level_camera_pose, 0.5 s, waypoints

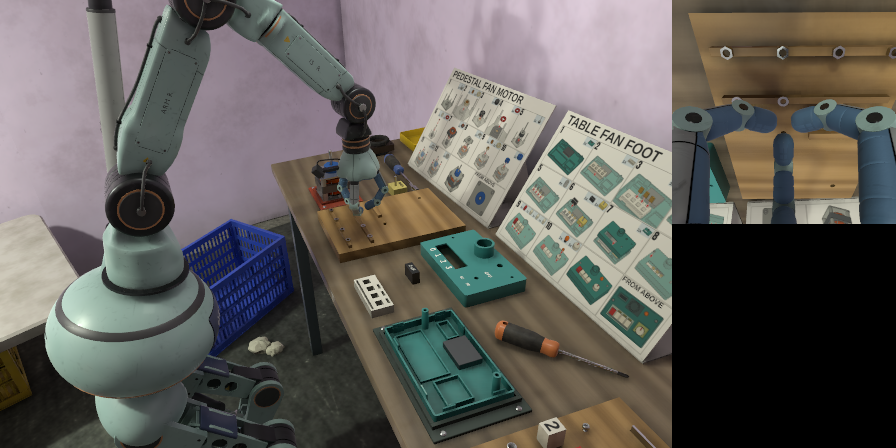R 5 558 1022, 0 100 1, 26 -1 96, 15, tips 0 -15 132, 14 8 133, -14 7 133. Base. Camera 633, -5 50 87, 100 9 0
R501640505500600501526499596015t500500500i500500500m500500500 B500500500

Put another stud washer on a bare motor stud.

R502650505500600501525499597015t500501500i499500500m501500500
